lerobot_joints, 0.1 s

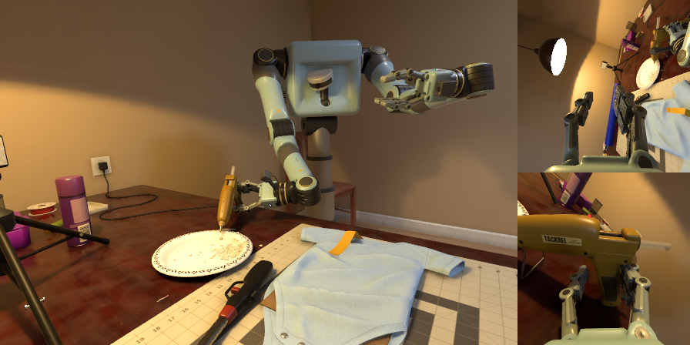R joints 33 -3 36 -76 -109 -106, 426 -418 812, -36 -93 -12, -70 18 69, 53. L joints 54 -7 46 81 -84 25, 639 -63 1094, 3 -100 -6, -27 5 -96, 37. Torso joints 469. Camera 1250 -424 1044, -98 11 -19, 12 99 -5
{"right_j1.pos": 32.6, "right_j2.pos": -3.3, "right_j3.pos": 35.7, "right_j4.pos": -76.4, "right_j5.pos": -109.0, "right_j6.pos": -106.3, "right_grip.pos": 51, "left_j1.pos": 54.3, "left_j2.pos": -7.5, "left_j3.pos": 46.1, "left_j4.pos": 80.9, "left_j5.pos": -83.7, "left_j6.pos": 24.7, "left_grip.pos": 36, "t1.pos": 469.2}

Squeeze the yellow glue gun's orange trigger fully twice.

{"right_j1.pos": 32.1, "right_j2.pos": -3.4, "right_j3.pos": 36.4, "right_j4.pos": -76.6, "right_j5.pos": -109.0, "right_j6.pos": -106.1, "right_grip.pos": 42, "left_j1.pos": 54.4, "left_j2.pos": -7.5, "left_j3.pos": 45.8, "left_j4.pos": 80.9, "left_j5.pos": -83.6, "left_j6.pos": 24.7, "left_grip.pos": 36, "t1.pos": 469.1}
